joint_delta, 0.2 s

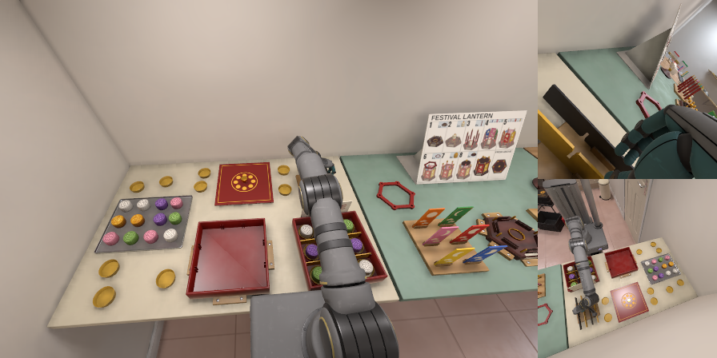R joints -4 69 -9 46 -38 69 105, 626 -130 69, 0 -13 -99, 2 -99 13, 17, tips 13 24 105, 18 54 106, 3 54 105. Torso joints 581. Base. Head -5 48. Camera 19 152 732, 67 -5 -74, -8 -100 0

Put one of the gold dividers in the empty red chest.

R498515498500499490511499t500500500i500500500m500500500 B500500500 E499500
